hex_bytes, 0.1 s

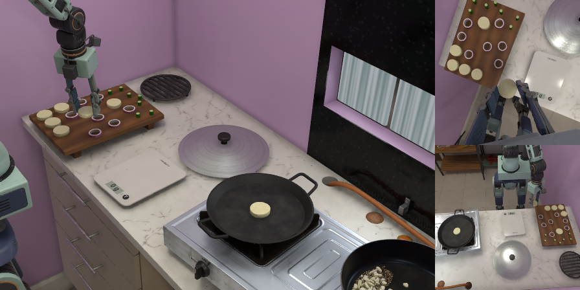R -352 903 1472, 4 99 14, 96 0 -26, 48. Base. Camera 1101, 1 57 82, 100 -2 0

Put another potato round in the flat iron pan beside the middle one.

7BC92B7D17EA7FD89EA81800800800
